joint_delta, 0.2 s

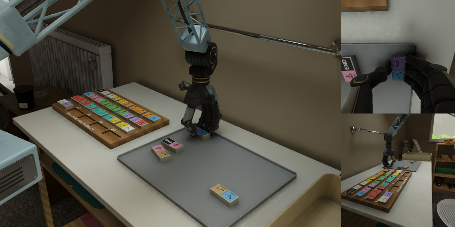R joints 19 54 12 88 -17 37 21, 801 -142 792, 3 -1 -100, 94 -34 3, 31, tips 0 -28 176, 30 27 178, 0 27 178, -30 27 178. Torso joints 505. Camera -145 -607 1365, 76 47 -44, 53 -85 1

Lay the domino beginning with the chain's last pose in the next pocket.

R502486503503504511497484t500516494i500492498m500490497r500492498
